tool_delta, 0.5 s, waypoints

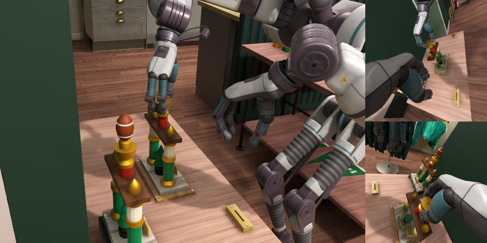R -31 436 929, 2 100 -2, -35 -1 -93, 32, tips 22 31 153, 34 83 155, 9 84 154. L 158 403 713, 0 100 1, 86 0 -51, 37, tips 21 -29 153, 33 -87 154, 9 -87 155. Base. Camera 698, 3 47 88, 100 -6 0

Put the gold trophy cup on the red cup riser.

R500500505500500500476t500510498i499493498m500496499 L500500500500500500501t500500500m500500500 B500500500
